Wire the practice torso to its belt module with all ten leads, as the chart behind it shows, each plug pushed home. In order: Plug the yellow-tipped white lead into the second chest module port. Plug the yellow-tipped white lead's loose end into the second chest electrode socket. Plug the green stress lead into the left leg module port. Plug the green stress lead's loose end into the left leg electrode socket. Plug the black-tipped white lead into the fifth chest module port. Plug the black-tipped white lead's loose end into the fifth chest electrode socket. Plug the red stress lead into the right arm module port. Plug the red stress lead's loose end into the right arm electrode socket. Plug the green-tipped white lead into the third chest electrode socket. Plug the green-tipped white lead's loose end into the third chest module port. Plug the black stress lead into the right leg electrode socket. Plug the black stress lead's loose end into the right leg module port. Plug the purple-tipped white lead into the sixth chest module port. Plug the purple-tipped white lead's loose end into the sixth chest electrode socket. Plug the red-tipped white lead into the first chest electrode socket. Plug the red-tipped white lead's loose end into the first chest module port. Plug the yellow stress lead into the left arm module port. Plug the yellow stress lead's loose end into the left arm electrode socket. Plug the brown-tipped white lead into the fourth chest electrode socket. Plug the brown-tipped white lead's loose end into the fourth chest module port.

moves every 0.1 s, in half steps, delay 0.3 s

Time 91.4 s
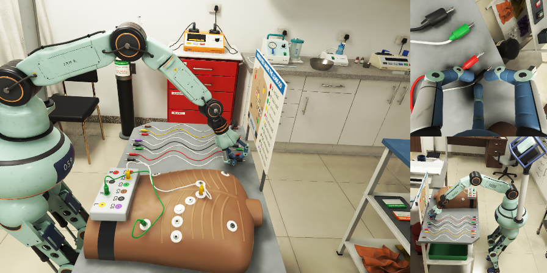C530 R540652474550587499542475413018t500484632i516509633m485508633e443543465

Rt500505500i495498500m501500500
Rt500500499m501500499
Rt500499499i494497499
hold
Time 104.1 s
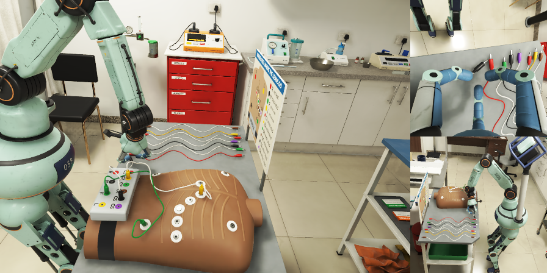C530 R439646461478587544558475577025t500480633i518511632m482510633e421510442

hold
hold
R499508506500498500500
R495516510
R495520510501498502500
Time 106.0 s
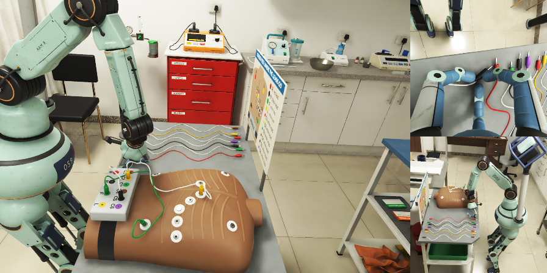C530 R437653464477587544557475578015t500485632i514508632m486509632e427516442

Rt500502501i500500501m503498501
Rt500498501m503498501
Rt500498500m503497500
Rm504497500
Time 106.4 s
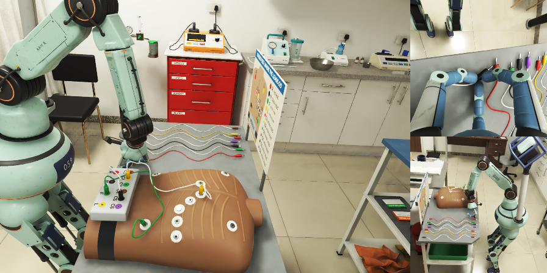C530 R437653464477587544557475578009t500489632i513508632m490506632e427516442

Rt500502499i498499499m502498498
R498506501t500504498i495498497m504498496
R499498498
R499490498
R500482500m504497497
R500478500t500504498i498499499m504496496
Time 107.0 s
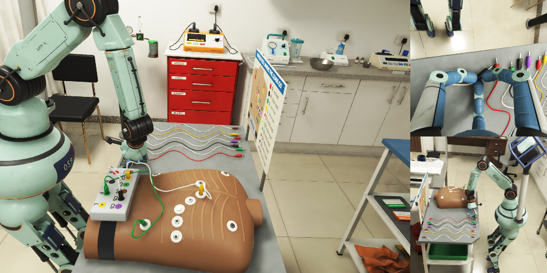C530 R437653464477587544557475578008t500489632i514507632m493505633e427516442

R500476500i497499499m505496496
R500478500t500505497i497498499m506495495
R500482500t500505497i497498499m507495495
R500486500
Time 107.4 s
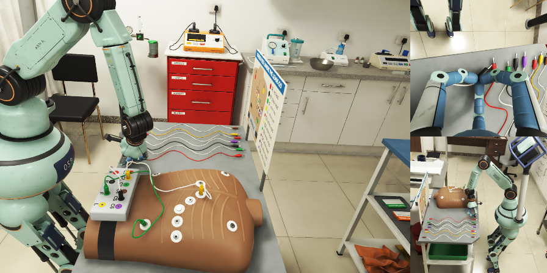C530 R437650463477587544557475578004t500490632i510506629m493505632e424514443

hold
hold
hold
hold
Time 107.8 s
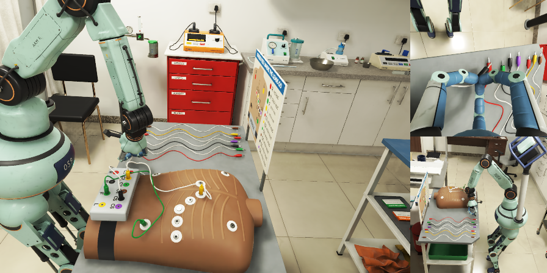C530 R437646464477587544557475578002t500491632i508504629m494506632e422511443

hold
R502480496
R504460491499500498500
R506446480493502497500
R512440469491506496500
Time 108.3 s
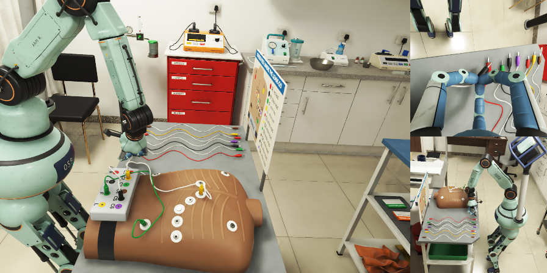C530 R437645463477586545557475578002t500491632i508504629m494506632e422510443

R520434452487510494500
R527434437481514493500t500506496i496498498m508493493
R530442427478516490500t500507496i495498497
R534448422475516490500t500508496i494497497m510492492
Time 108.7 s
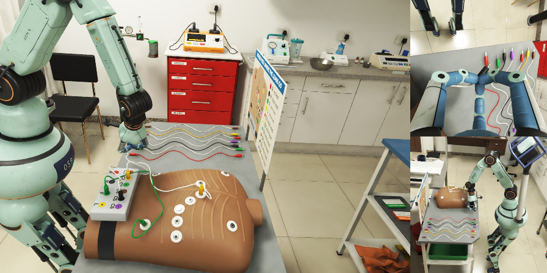C530 R440633458481589541559477577002t500491632i508504629m494506632e412502444

R535454420472518489500
R536458414471522487500t500508495m510491491
R538466413471522487500i494497496m511491491
R538470413468522487500
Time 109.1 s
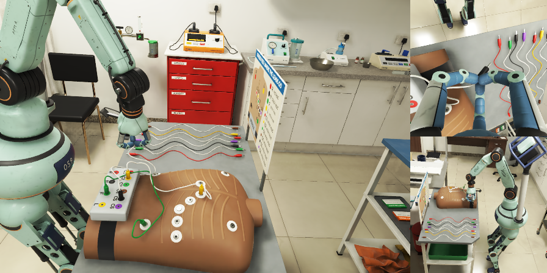C530 R447620441492596526567486573001t500492632i507503629m494507633e400494444

R540472412466522486500
R540474412467522485500
R541480411468522487500
R540482409468522487500
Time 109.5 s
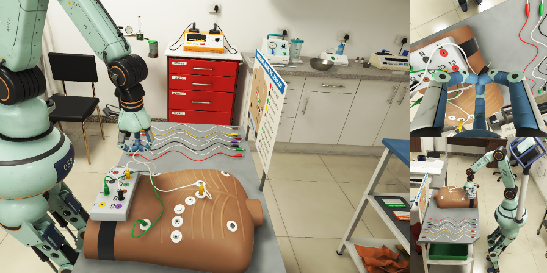C530 R455612421505600505578493563001t500492632i507503629m494507633e394491443

R543486410468522487500
R545486409470520486500
R545490409471518487500
R544494407474518488500
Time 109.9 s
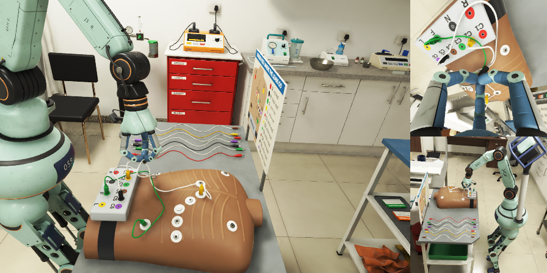C530 R464607400513597481587498550001t500492632i507503630m494507633e394492442

R546500411477516489500
R546504415480514491500
R546512422485510495500
R543520436491504496500
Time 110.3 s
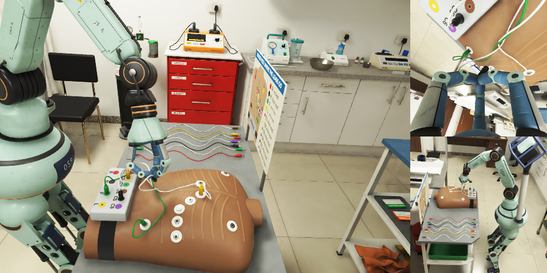C530 R474605380518590460593498537001t500492632i507503630m494507633e400496438

R535532457
R525538480497500499500
R517536497
R510528505t500506496i496499498m508492493
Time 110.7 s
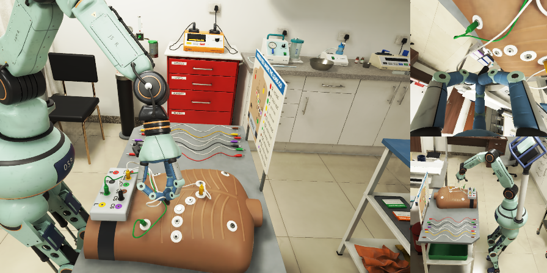C530 R483607364518586452595498532001t500492632i507503630m494507633e409503431

R505518504
R501506502
hold
hold
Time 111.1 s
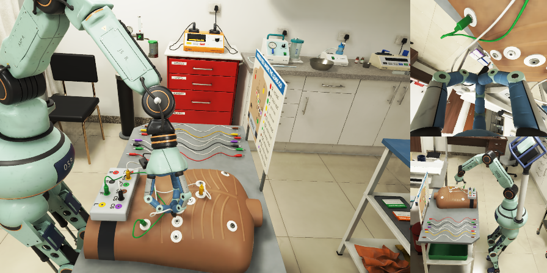C530 R486614363518585451595498532001t500492632i507503630m494507633e414508428

hold
R498502501
R499504503502500499500
R499506506
R497508507
R500508507
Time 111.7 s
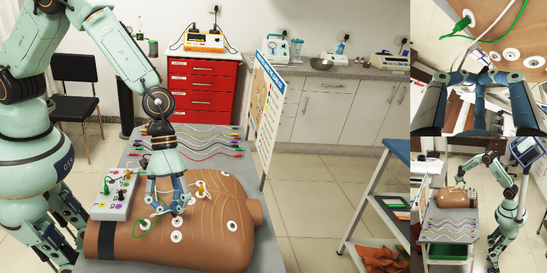C530 R486615363518585451595498532001t500492632i507503630m494507633e415509428

R500506507502500499500
R500506504
R502506499
R502506496
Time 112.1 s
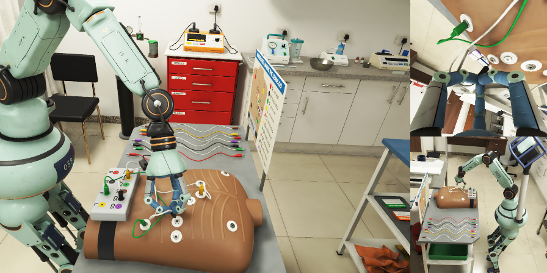C530 R486616365519585452595497532001t500492632i507503630m494507633e415509428

R504506495
R505504497
R505504497
R503504498
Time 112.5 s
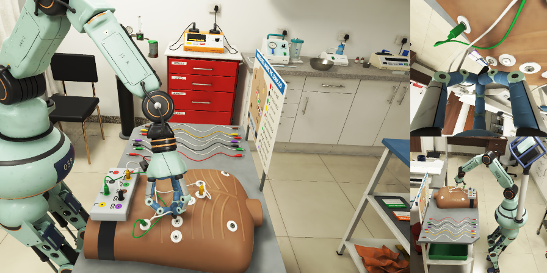C530 R486618365519586452595497532001t500492632i507503630m494507633e415509428

R502502496
R502502499
hold
R501504502
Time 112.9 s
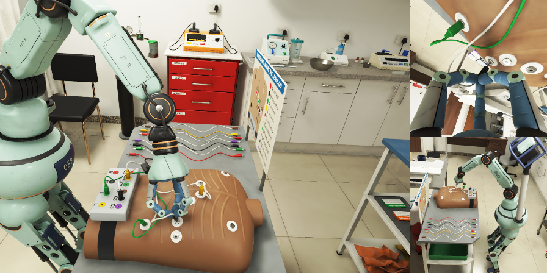C530 R487619364519586452595497532001t500492632i507503630m494507633e416510427

R499504503
R499504506
R499504506t500507496i495498497m509492492
R499504506t500508495i494498496m510491491
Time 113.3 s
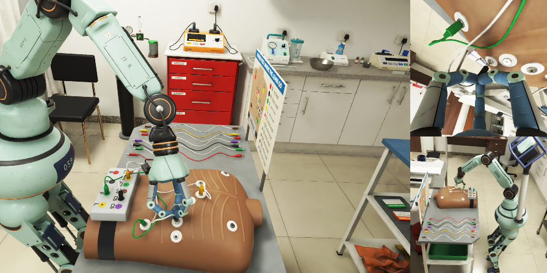C530 R488619364519586452595497532001t500492632i507503630m494507634e417511427

Rt500509494i493497495m511490490
hold
hold
R502506503
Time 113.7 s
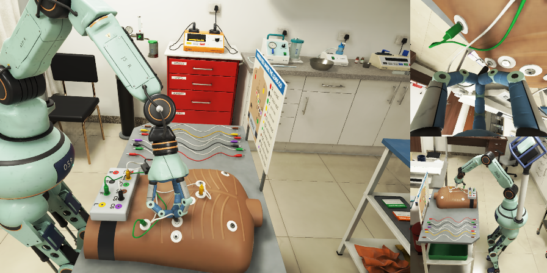C530 R487619365519586452595497532001t500492632i507503630m494506634e417510427

R502510503
R504512502
R505512504
R503516505
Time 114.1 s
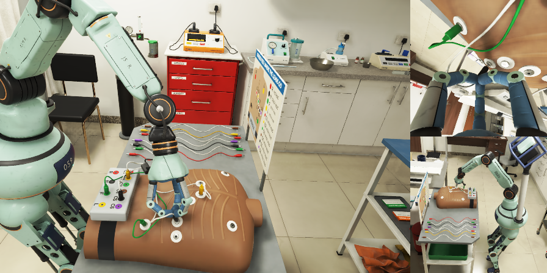C530 R487620365519586452595497532000t500492632i507503630m494506634e417510427

R503518505
R503516505
hold
hold
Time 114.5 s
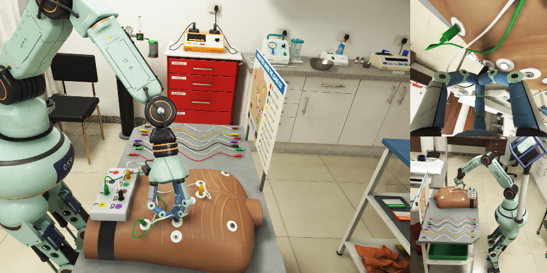C530 R487621365519586452595497532000t500492632i507503630m494506634e417511427

R503504501t500507495i495498496m509492491
R503500501t500499498i501502500m501496495
R503500501499500498500t500491500i508506502m492502498
R503496501t500488500i511507503m488504499
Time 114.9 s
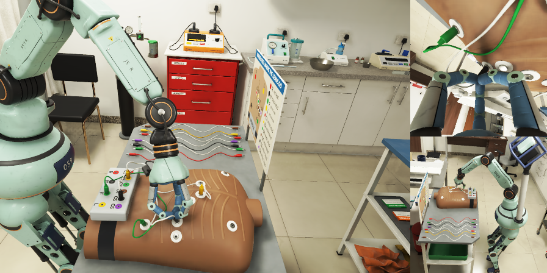C530 R488622366519586452595497532000t500492632i507503629m494506634e418512427

R499480503t500489501i510506503m487505501
R499464510t500495501m493503502
R503454528503504498500i502501501m498501501
R510456550507510496500
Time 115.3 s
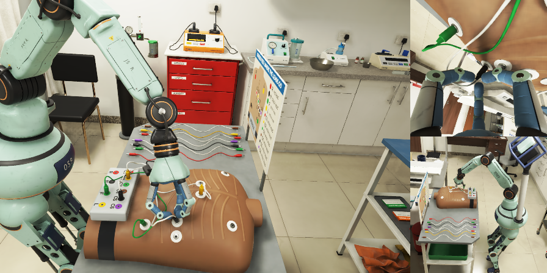C530 R488621366520585452595496532018t500482632i515508631m486508631e418511427

R521466572512516493500
R530478587517520489500
R535490591519522488500
R537496595520526487500
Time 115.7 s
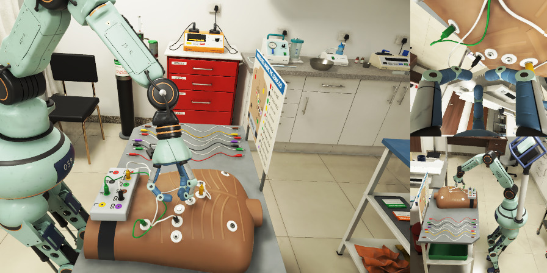C530 R490611374520587454596492527025t500479633i518510633m482510633e414507432

R537502595524530485500
R537506595524530483500
R537510595524532483500
R537512595527534483500
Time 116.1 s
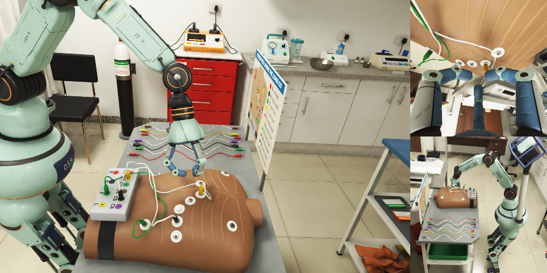C530 R497609395520591463598481506025t500479633i518510633m482510633e415505439

R537514595529534482500
R539516593528534480500
R537520590526534481500
R535522591526534481500
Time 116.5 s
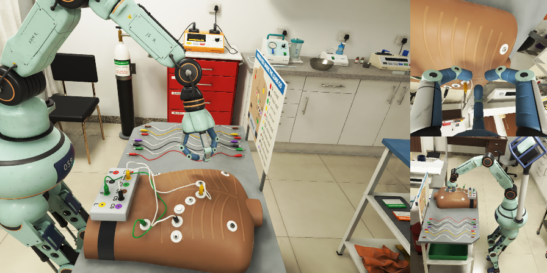C530 R506612416525594475592470477025t500479633i518510633m482510633e417506444

R536524593528534480500
R538526592526532481500
R537530590524530483500
R539534589524530483500
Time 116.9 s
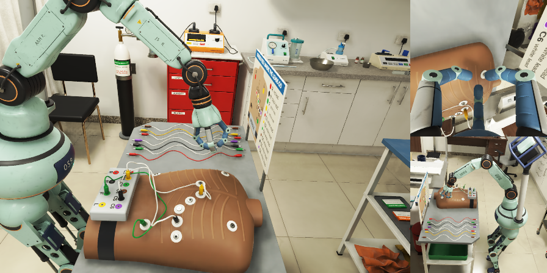C530 R514616437533594486578465448025t500479633i518510633m482510633e421509450

R536538586523528484500
R536542586519524486500
R536546581516520488500
R535550575514518489500
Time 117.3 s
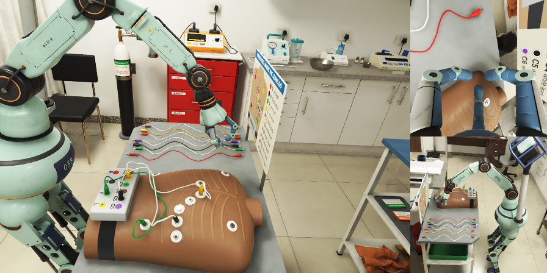C530 R523623457542591494558468425025t500479633i518510633m482510633e425514457

R531554565511512491500
R527552551506506494500
R522548536
R517546524
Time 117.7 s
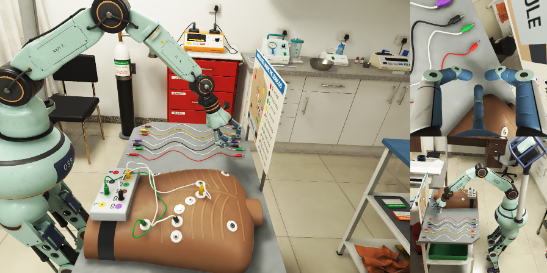C530 R531633475549587498543474414025t500479633i518510633m482510633e432523464

R513538513
R509528506
R506514501
hold
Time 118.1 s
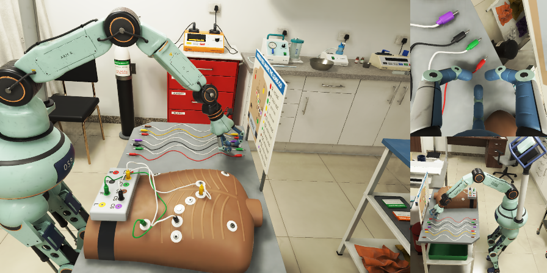C530 R535643482550587499541475413025t500479633i518510633m482510633e438533469

hold
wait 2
R507506496500490500500
R513510494500482500500
R515514493501478502500
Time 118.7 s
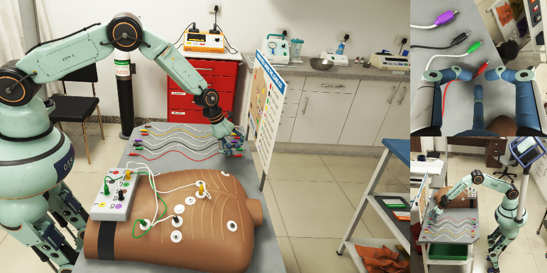C530 R536646483550586499541475413025t500479633i518510633m482510633e439536470

R514512496503478501500
R512516497502484499500
R510518496500492500500
R506516499
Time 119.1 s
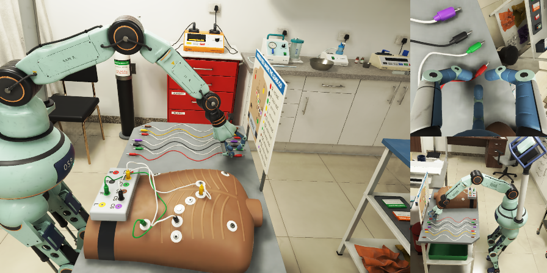C530 R538648482550587504551475418025t500479633i518510633m482510633e441539468

R503512501
R500508500
hold
hold
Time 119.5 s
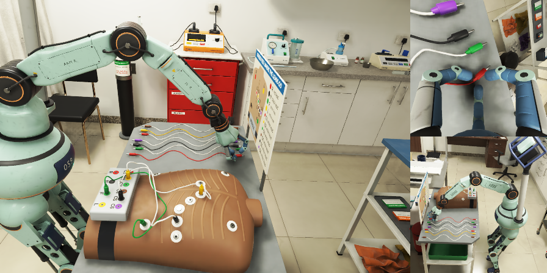C530 R541651481549587508557475422025t500479633i518510633m482510633e443543466

R501504502t500506500i495498500m504498500
R501506502
Ri495497500m504497500
R500506500t500504500i495497499m504497500
R500508500m504497500
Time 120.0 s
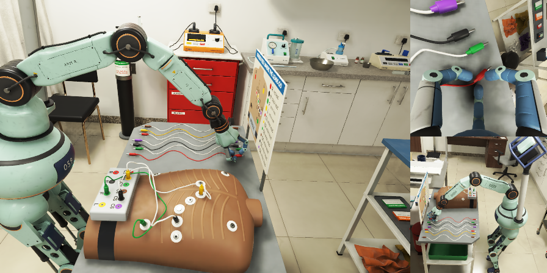C530 R541652481549587508557475422023t500481632i517510633m483510632e443543466

Rt500504500i495497500m504498500
Rt500504500m504498500
Rt500499500m500500499
R500510500i495497499m500500499
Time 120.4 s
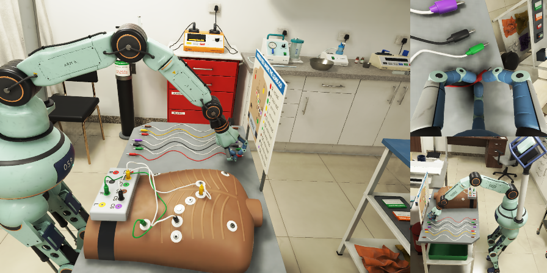C530 R541652481549587508557475422011t500487632i513508633m489507632e443544466

Rt500499499i494496499
Rt500502499i497498498m503499499
Rt500505498i495497496m505497497
hold
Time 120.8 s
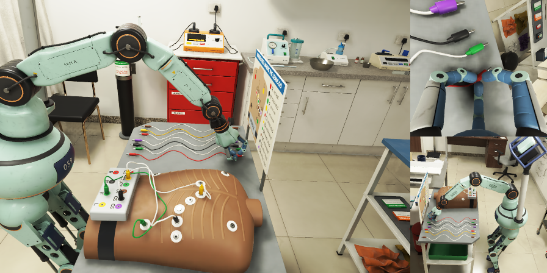C530 R541652481550586508557475422010t500487633i513507633m489506633e443544466

R500498500500500500500
R501486502499498498500i497498500m504496497
R503478501i498499499
R501476502500500500500t500503498i497499499m505496497
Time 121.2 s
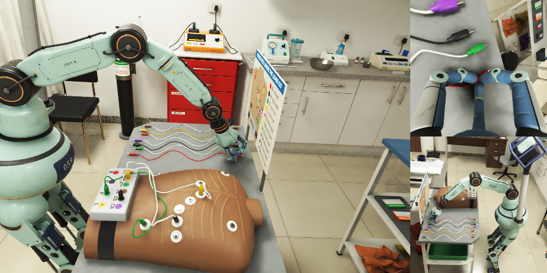C530 R541653481550586508557475422007t500489632i510506630m490507632e443544466

R500476500t500504497i497498498
R500476500t500505497i496498498m506496496
R500480500i498499499
R500488500t500503498i499500500m504496497
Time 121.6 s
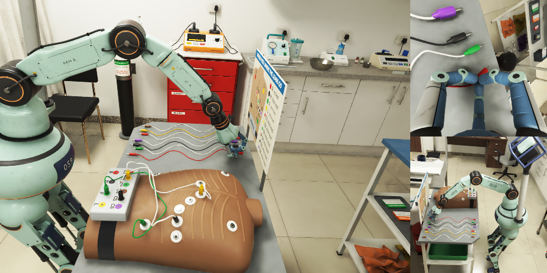C530 R541648482550586508557474422003t500490632i507504629m492506632e442541466

R500494500t500504498i498499500m505495496
Rt500505497i497498499m507495495
hold
Rm507494495
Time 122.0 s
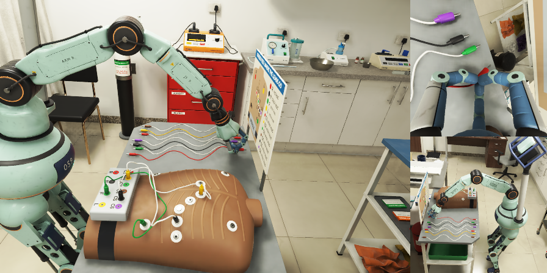C530 R541644482550586508557474422001t500491632i506504629m492506632e441538466

Ri496498498
hold
hold
R496480498
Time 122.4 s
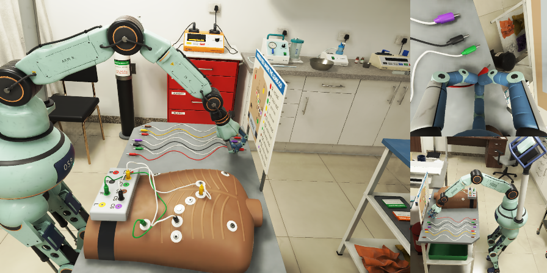C530 R541644482550586508557474422001t500491632i506503630m493506632e441538466

R491458494
R480442487496496505500
R467436478490492511500
R454432467485488514500t500507496i495497497m508494493
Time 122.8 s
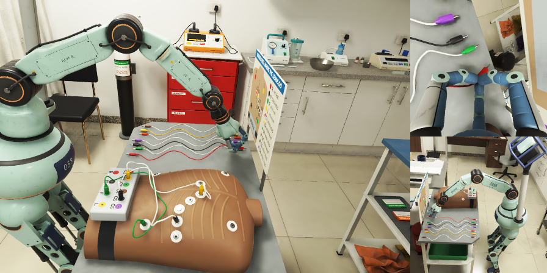C530 R541641481550586508557474422001t500491632i506503630m493506633e440537466

R443430458483484518500t500508495i494497496m509493492
R433436452479482523500i493496495m510492491
R427442446475480525500t500508494m511492491
R424448446474476526500
